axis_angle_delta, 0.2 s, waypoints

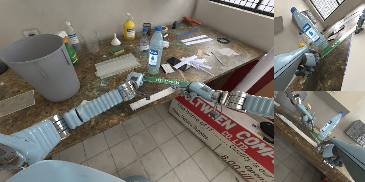R 583 -114 914, 11 13 -98, 64 75 18, 0, tips 35 119 86, 32 167 127, 6 62 69, -9 58 63, -21 58 57. L 583 158 914, 15 2 -99, -99 -7 -16, 0, tips 34 -119 86, 32 -168 126, 6 -62 69, -10 -58 63, -22 -58 57. Head 17 49. Camera 101 23 1436, 63 19 -75, 29 -96 0

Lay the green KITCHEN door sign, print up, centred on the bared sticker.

right position: 0.0 -0.1 -0.2; rotation: -0.85 0.50 -0.12 0.6; thumb: 0.0 0.0 0.0; index: 0.0 -0.4 0.1; middle: 0.0 -0.1 0.0; ring: 0.0 0.0 0.0; little: 0.0 0.0 0.1
left position: 0.2 -1.7 0.0; rotation: -0.41 -0.13 -0.90 0.1; gripper: 0.0; thumb: 0.0 0.0 0.0; index: 0.0 0.1 0.1; middle: 0.0 0.0 0.0; ring: 0.0 0.0 0.0; little: 0.1 0.0 0.0
head: 0.1 -0.1
